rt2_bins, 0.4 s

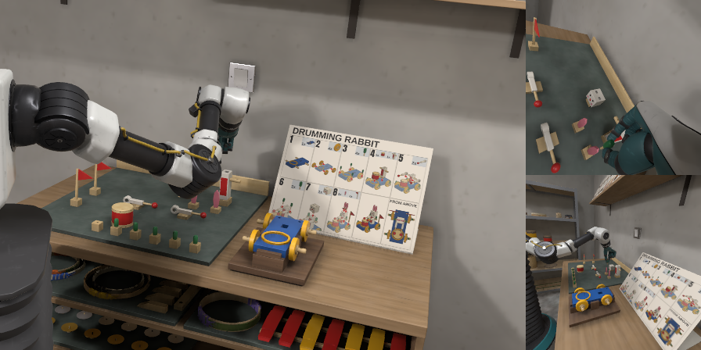R 512 -574 163, -5 0 -100, 100 6 -5, 2, tips 15 34 124, 16 58 126, 6 44 72, -10 41 64, -22 39 57. Base. Camera -1085 -244 690, 91 -27 -32, -25 -96 9

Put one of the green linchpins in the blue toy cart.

0 132 118 128 127 129 120 254 128 128 128 128 128 128 128 128 128 128 128 128 128 128 128 128 128 128
